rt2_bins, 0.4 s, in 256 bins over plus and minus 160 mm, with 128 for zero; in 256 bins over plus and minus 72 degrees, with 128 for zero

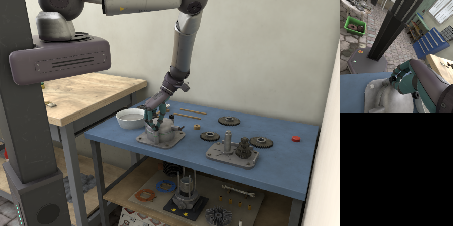R 381 34 88, 0 1 -100, -96 27 0, 3, tips 13 38 124, 26 60 126, 5 53 123, -9 40 63, -21 39 57. Base. Camera -255 -799 572, 60 70 -38, 76 -65 -1

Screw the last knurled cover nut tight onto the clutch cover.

0 128 130 128 128 128 128 255 127 118 131 129 134 130 129 134 130 127 128 128 128 129 127 128 128 128
